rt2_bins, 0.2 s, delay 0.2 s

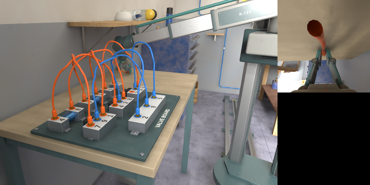R 138 -811 20, -55 -15 -82, 27 -96 0, 13. Base. Camera 1192 42 355, -76 -55 -34, -59 81 0

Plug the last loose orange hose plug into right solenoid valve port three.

0 138 137 137 128 128 125 255 128 128 128
